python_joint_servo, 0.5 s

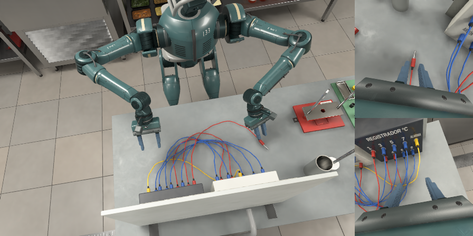R joints 120 53 -115 105 -101 64 -125, 564 -265 163, 57 -1 -82, -1 -100 1, 59. L joints 107 42 -117 104 -118 70 -87, 561 236 60, 52 22 -83, 39 -92 0, 24. Torso joints 285. Base. Camera 950 -141 1125, -46 1 -89, 15 99 -7
right.servo_j([2.096, 0.932, -2.009, 1.828, -1.767, 1.111, -2.187])
right.gripper.move(0.059)
left.servo_j([1.865, 0.733, -2.045, 1.822, -2.054, 1.223, -1.520])
left.gripper.move(0.024)
torso.move(0.285)
base.move(0.000, 0.000, 0.000)

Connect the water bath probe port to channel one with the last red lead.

right.servo_j([2.095, 0.931, -2.010, 1.826, -1.767, 1.110, -2.188])
left.servo_j([1.762, 0.684, -2.073, 1.722, -2.130, 1.165, -1.478])
